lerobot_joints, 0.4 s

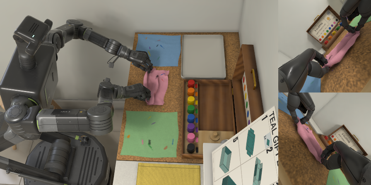R joints 104 3 -118 106 -164 76 -80, 521 103 26, 50 0 -87, 78 44 45, 0, tips 16 42 123, 23 56 124, 7 56 124, -10 43 56, -22 42 51. L joints 14 62 -16 124 23 -40 31, 520 294 26, 50 0 -87, -82 32 -47, 0, tips 16 -39 124, 23 -53 125, 6 -52 125, -10 -43 56, -22 -42 51. Torso joints 172. Base. Camera 714 -1015 1433, -12 63 -77, 99 10 -8
{"right_j1.pos": 104.0, "right_j2.pos": 3.2, "right_j3.pos": -117.9, "right_j4.pos": 106.4, "right_j5.pos": -163.7, "right_j6.pos": 75.6, "right_j7.pos": -79.8, "right_grip.pos": 0, "right_thumb_x.pos": 15.7, "right_thumb_y.pos": 42.1, "right_thumb_z.pos": 122.8, "right_index_x.pos": 23.4, "right_index_y.pos": 56.2, "right_index_z.pos": 124.3, "right_middle_x.pos": 6.7, "right_middle_y.pos": 55.8, "right_middle_z.pos": 124.4, "right_ring_x.pos": -9.7, "right_ring_y.pos": 43.0, "right_ring_z.pos": 56.0, "right_little_x.pos": -21.8, "right_little_y.pos": 41.6, "right_little_z.pos": 51.1, "left_j1.pos": 13.8, "left_j2.pos": 61.8, "left_j3.pos": -15.6, "left_j4.pos": 124.5, "left_j5.pos": 22.8, "left_j6.pos": -39.8, "left_j7.pos": 31.4, "left_grip.pos": 0, "left_thumb_x.pos": 16.1, "left_thumb_y.pos": -38.5, "left_thumb_z.pos": 123.5, "left_index_x.pos": 23.5, "left_index_y.pos": -52.9, "left_index_z.pos": 124.7, "left_middle_x.pos": 5.8, "left_middle_y.pos": -51.7, "left_middle_z.pos": 125.4, "left_ring_x.pos": -10.2, "left_ring_y.pos": -42.6, "left_ring_z.pos": 56.1, "left_little_x.pos": -22.2, "left_little_y.pos": -42.1, "left_little_z.pos": 50.7, "t1.pos": 171.9, "forward.pos": 0.0, "left.pos": 0.0, "turn_left.pos": 0.0}

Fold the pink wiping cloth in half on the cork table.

{"right_j1.pos": 104.0, "right_j2.pos": 3.2, "right_j3.pos": -117.8, "right_j4.pos": 106.4, "right_j5.pos": -163.6, "right_j6.pos": 75.6, "right_j7.pos": -79.9, "right_grip.pos": 24, "right_thumb_x.pos": 14.7, "right_thumb_y.pos": 26.4, "right_thumb_z.pos": 124.7, "right_index_x.pos": 23.4, "right_index_y.pos": 68.0, "right_index_z.pos": 125.4, "right_middle_x.pos": 6.3, "right_middle_y.pos": 68.0, "right_middle_z.pos": 125.3, "right_ring_x.pos": -10.0, "right_ring_y.pos": 41.2, "right_ring_z.pos": 61.8, "right_little_x.pos": -21.7, "right_little_y.pos": 39.9, "right_little_z.pos": 55.8, "left_j1.pos": 13.8, "left_j2.pos": 61.8, "left_j3.pos": -15.6, "left_j4.pos": 124.4, "left_j5.pos": 22.8, "left_j6.pos": -39.8, "left_j7.pos": 31.3, "left_grip.pos": 23, "left_thumb_x.pos": 15.1, "left_thumb_y.pos": -26.0, "left_thumb_z.pos": 124.5, "left_index_x.pos": 23.4, "left_index_y.pos": -67.5, "left_index_z.pos": 125.3, "left_middle_x.pos": 5.9, "left_middle_y.pos": -67.8, "left_middle_z.pos": 125.2, "left_ring_x.pos": -10.2, "left_ring_y.pos": -40.5, "left_ring_z.pos": 64.3, "left_little_x.pos": -21.2, "left_little_y.pos": -40.0, "left_little_z.pos": 56.2, "t1.pos": 171.9, "forward.pos": 0.0, "left.pos": 0.0, "turn_left.pos": 0.0}
